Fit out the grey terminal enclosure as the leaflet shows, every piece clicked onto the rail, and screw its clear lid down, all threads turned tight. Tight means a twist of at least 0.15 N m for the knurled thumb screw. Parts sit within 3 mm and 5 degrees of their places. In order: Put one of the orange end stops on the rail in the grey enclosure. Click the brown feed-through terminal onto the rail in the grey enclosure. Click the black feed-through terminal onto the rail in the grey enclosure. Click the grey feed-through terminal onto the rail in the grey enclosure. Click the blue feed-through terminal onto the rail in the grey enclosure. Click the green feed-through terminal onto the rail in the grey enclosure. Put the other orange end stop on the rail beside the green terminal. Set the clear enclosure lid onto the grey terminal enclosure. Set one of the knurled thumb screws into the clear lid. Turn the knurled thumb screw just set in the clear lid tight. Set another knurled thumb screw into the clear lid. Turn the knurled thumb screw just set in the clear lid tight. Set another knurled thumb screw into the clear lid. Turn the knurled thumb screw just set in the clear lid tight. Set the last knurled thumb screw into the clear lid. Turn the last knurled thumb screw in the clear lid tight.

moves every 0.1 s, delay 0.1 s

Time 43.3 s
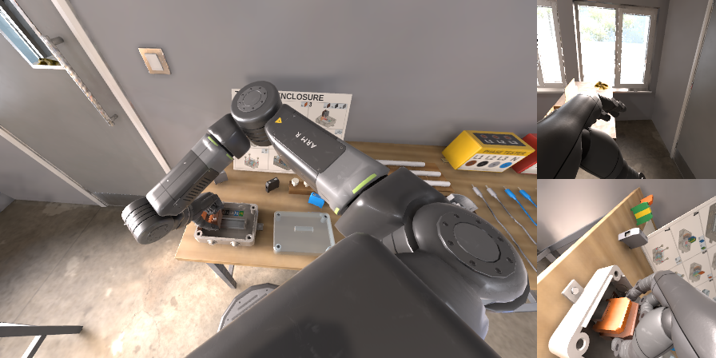C551 R461627313541591496508501600029t511517624i518576626m506545563r490543556l478542551e498549330 L367527234468566568594533512096t515512623i521394624m504394625r487393622l472396602e413537133 E468550

R503478501t503522496i501476495e500472497
R503475501t503522496i501478495e501473497
R502475501t503522496i502479495
R501483501t502521496
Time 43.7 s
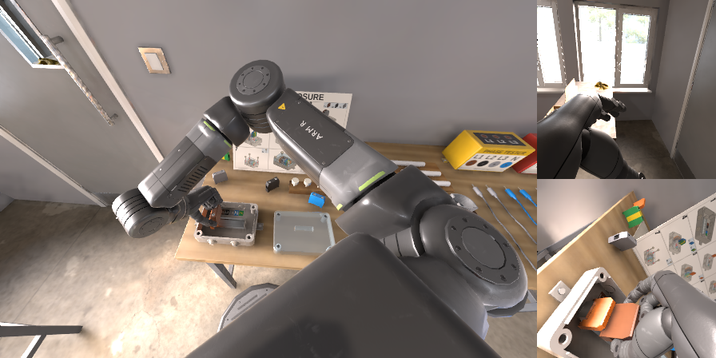C551 R461618313541591496508501600030t511515624i515575626m506545563r490543556l478542551e499540330 L367526234468566568594533512096t515512623i521394624m504394625r487393622l472396602e412537133 E468550

R501493501i502480495
hold
Rt502520497
Ri502480496
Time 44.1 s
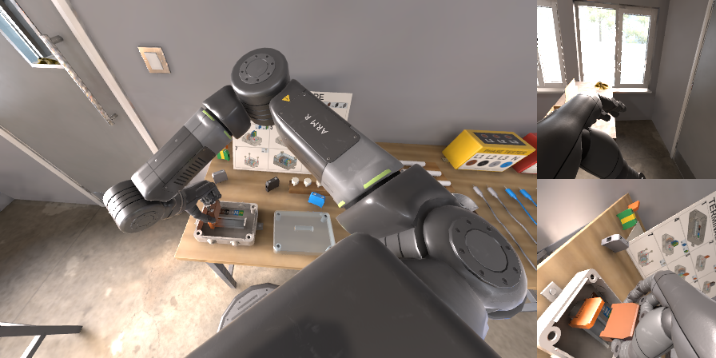C551 R462614313541591496508501600030t511516624i516576625m506545563r490543556l478542551e499537330 L367526234468566568594533512096t515512623i521394624m504394625r487393622l472396602e412537134 E468550

R500503501500501502500
R499509502501504505500
R498515502502504506500
R498519502
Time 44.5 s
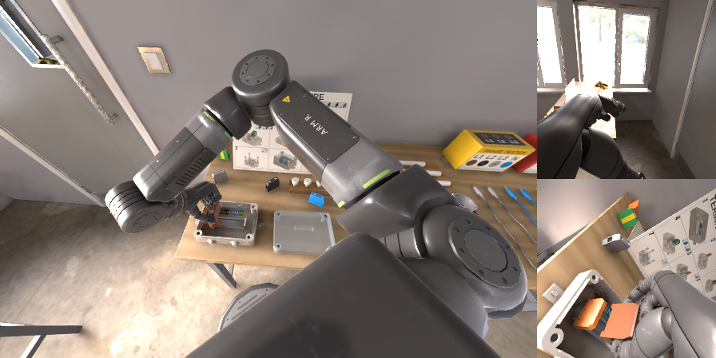C551 R461616313538592496510501600030t510515624i516575626m506545563r490543556l478542551e500538330 L367526234468566568594533512096t515512623i521394624m504394625r487393622l472396602e412537134 E468550

R498520502
R498519502t501521497i501481496
R498516502
R499511501
